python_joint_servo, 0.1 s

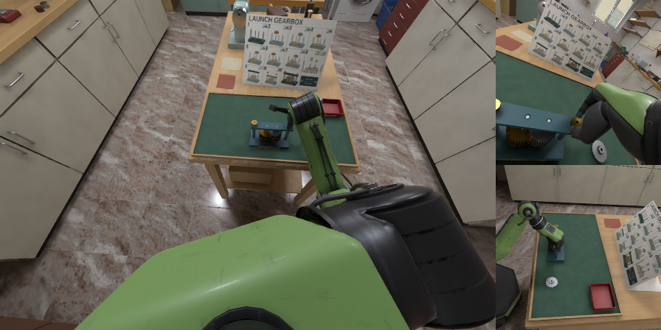R joints 11 24 124 -104 44, 484 -306 128, 7 2 -100, 76 -65 4, 8, tips 16 31 123, 15 64 125, 7 44 65, -10 42 57. Torso joints 685. Base. Camera 110 -18 639, 43 -13 -89, -29 -96 0
arm.servo_j([0.197, 0.415, 2.164, -1.810, 0.766])
arm.gripper.move(0.008)
arm.move_thumb(0.016, 0.031, 0.123)
arm.move_index(0.015, 0.064, 0.125)
arm.move_middle(0.007, 0.044, 0.065)
arm.move_ring(-0.010, 0.042, 0.057)
torso.move(0.685)
base.move(0.000, 0.000, 0.000)

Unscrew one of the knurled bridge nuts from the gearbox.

arm.servo_j([0.217, 0.376, 2.153, -1.778, 0.253])
arm.gripper.move(0.000)
arm.move_thumb(0.016, 0.044, 0.120)
arm.move_index(0.017, 0.049, 0.120)
arm.move_middle(0.007, 0.045, 0.063)
arm.move_ring(-0.010, 0.042, 0.056)
